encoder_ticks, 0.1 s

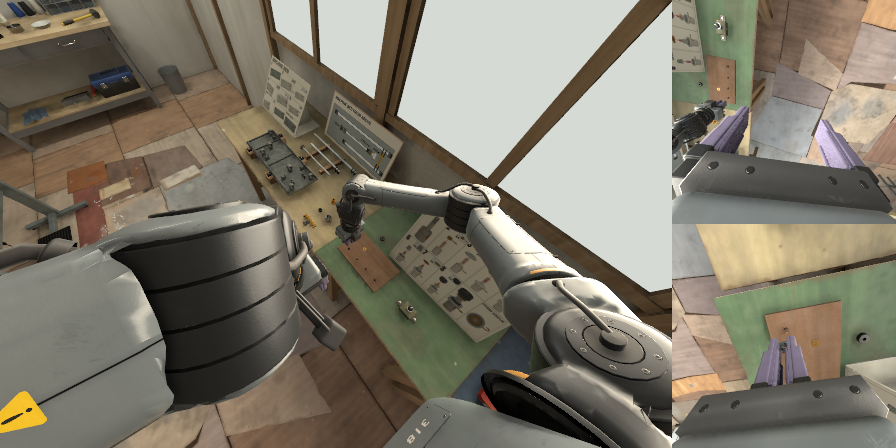R joints 55 43 -74 76 -74 -22 -64, 495 -310 90, 1 0 -100, 0 -100 0, 11. L joints 139 7 -104 117 -59 39 -155, 319 -31 490, 0 0 -100, 0 100 0, 94. Torso joints 621. Base. Camera 214 -40 878, 41 -30 -86, -60 -80 0
2668,2541,1203,2917,1209,1796,1324,11,3626,2130,861,3381,1382,2493,284,94,621,0,0,2048

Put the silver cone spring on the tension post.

2643,2621,1199,3069,1200,1787,1400,8,3624,2129,860,3382,1382,2490,285,94,623,0,0,2048
